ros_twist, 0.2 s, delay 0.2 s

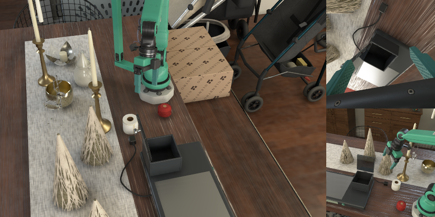R 295 128 296, 29 12 -95, -96 10 -28, 100. Camera 1337 771 1264, -66 -36 -66, -50 87 3

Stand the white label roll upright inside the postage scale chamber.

twist: {linear: {x: -0.025, y: -0.097, z: -0.160}, angular: {x: 0.19, y: 0.40, z: -1.74}}
gripper: {position: 0.096}
